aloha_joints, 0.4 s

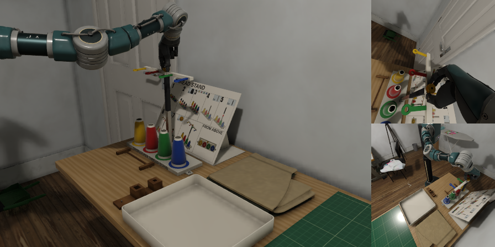R joints 75 54 -42 42 89 -86 -59, 629 -484 1147, 3 0 -100, 75 66 2, 26, tips 15 26 124, 23 67 125, 6 67 125, -10 40 66, -21 39 60. Torso joints 807. Base. Camera -473 -1095 1384, 84 41 -35, 43 -90 -2
[1.303, 0.949, -0.727, 0.741, 1.554, -1.493, -1.035, 0.27, 0.015, 0.026, 0.124, 0.023, 0.067, 0.125, 0.006, 0.067, 0.125, -0.010, 0.040, 0.066, -0.021, 0.039, 0.060, 0.807, 0.000, 0.000, 0.000]

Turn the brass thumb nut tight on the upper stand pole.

[1.306, 0.948, -0.729, 0.737, 1.548, -1.492, -1.033, 0.22, 0.015, 0.030, 0.124, 0.023, 0.067, 0.125, 0.006, 0.067, 0.125, -0.010, 0.040, 0.066, -0.021, 0.039, 0.060, 0.807, 0.000, 0.000, 0.000]
